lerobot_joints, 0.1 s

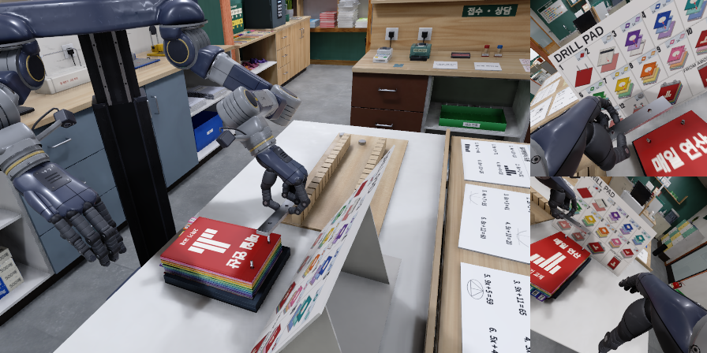R joints 23 66 -51 76 58 -80 -8, 605 -78 201, 1 0 -100, 73 69 0, 96, tips 15 -12 123, 21 106 124, 4 106 125, -13 107 122, -28 104 102. L joints 51 58 -75 96 23 -90 79, 564 279 120, 12 -11 -99, -72 -70 -1, 10, tips 19 -29 107, 21 -63 108, 7 -45 63, -10 -43 56, -22 -42 51. Torso joints 573. Base. Camera 1156 34 562, -83 29 -48, 36 93 -6
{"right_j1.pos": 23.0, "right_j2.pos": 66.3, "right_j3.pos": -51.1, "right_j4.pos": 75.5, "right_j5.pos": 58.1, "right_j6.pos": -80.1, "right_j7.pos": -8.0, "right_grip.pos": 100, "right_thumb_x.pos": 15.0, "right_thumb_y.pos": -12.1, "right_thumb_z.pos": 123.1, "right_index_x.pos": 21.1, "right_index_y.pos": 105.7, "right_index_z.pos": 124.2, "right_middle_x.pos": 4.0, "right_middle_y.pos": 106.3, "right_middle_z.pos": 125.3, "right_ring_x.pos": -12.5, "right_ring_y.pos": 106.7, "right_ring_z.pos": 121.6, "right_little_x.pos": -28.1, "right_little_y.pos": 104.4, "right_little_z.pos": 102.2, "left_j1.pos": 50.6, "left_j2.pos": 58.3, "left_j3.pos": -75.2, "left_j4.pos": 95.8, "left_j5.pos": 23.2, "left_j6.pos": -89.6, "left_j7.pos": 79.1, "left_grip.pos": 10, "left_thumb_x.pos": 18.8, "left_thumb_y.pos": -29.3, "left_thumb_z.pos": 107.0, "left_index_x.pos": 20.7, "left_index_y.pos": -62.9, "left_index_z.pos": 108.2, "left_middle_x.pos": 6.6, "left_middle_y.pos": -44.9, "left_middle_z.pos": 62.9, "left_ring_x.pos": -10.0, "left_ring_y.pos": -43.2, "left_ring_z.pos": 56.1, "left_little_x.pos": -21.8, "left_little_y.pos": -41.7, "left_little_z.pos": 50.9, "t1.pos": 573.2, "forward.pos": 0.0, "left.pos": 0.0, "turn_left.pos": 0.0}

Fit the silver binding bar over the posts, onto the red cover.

{"right_j1.pos": 23.1, "right_j2.pos": 66.3, "right_j3.pos": -51.1, "right_j4.pos": 75.6, "right_j5.pos": 58.2, "right_j6.pos": -80.1, "right_j7.pos": -8.0, "right_grip.pos": 100, "right_thumb_x.pos": 14.9, "right_thumb_y.pos": -12.0, "right_thumb_z.pos": 123.1, "right_index_x.pos": 21.1, "right_index_y.pos": 105.6, "right_index_z.pos": 124.3, "right_middle_x.pos": 3.9, "right_middle_y.pos": 106.3, "right_middle_z.pos": 125.3, "right_ring_x.pos": -12.6, "right_ring_y.pos": 106.7, "right_ring_z.pos": 121.6, "right_little_x.pos": -28.2, "right_little_y.pos": 104.3, "right_little_z.pos": 102.2, "left_j1.pos": 44.3, "left_j2.pos": 58.4, "left_j3.pos": -74.6, "left_j4.pos": 92.3, "left_j5.pos": 21.7, "left_j6.pos": -90.0, "left_j7.pos": 82.3, "left_grip.pos": 0, "left_thumb_x.pos": 20.7, "left_thumb_y.pos": -46.9, "left_thumb_z.pos": 97.4, "left_index_x.pos": 21.2, "left_index_y.pos": -45.0, "left_index_z.pos": 97.3, "left_middle_x.pos": 6.6, "left_middle_y.pos": -44.9, "left_middle_z.pos": 62.8, "left_ring_x.pos": -10.2, "left_ring_y.pos": -42.6, "left_ring_z.pos": 55.8, "left_little_x.pos": -21.5, "left_little_y.pos": -41.7, "left_little_z.pos": 50.9, "t1.pos": 573.3, "forward.pos": -0.1, "left.pos": 0.1, "turn_left.pos": 0.0}
